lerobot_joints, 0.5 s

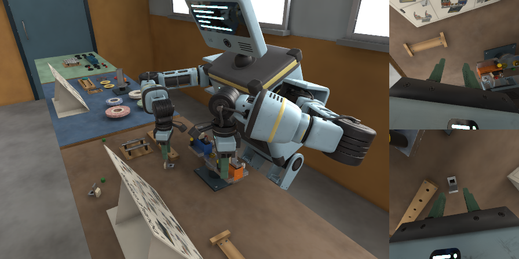R joints 112 26 -91 109 -94 88 -59, 441 -72 76, 1 0 -100, 63 78 1, 43. L joints 131 64 -87 114 103 -103 24, 433 320 229, 1 1 -100, -47 -88 -1, 43. Torso joints 425. Base. Camera 820 838 701, -44 -77 -47, -86 51 -3
{"right_j1.pos": 111.9, "right_j2.pos": 26.5, "right_j3.pos": -91.1, "right_j4.pos": 108.9, "right_j5.pos": -93.5, "right_j6.pos": 88.3, "right_j7.pos": -58.8, "right_grip.pos": 39, "left_j1.pos": 130.9, "left_j2.pos": 63.5, "left_j3.pos": -86.6, "left_j4.pos": 114.1, "left_j5.pos": 103.4, "left_j6.pos": -103.0, "left_j7.pos": 24.0, "left_grip.pos": 39, "t1.pos": 425.3, "forward.pos": 0.0, "left.pos": 0.0, "turn_left.pos": 0.0}

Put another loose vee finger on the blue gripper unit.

{"right_j1.pos": 108.5, "right_j2.pos": 26.3, "right_j3.pos": -93.4, "right_j4.pos": 108.4, "right_j5.pos": -97.6, "right_j6.pos": 85.7, "right_j7.pos": -58.8, "right_grip.pos": 39, "left_j1.pos": 130.9, "left_j2.pos": 63.5, "left_j3.pos": -86.6, "left_j4.pos": 114.1, "left_j5.pos": 103.4, "left_j6.pos": -103.0, "left_j7.pos": 24.0, "left_grip.pos": 39, "t1.pos": 425.3, "forward.pos": 0.0, "left.pos": 0.1, "turn_left.pos": 0.0}
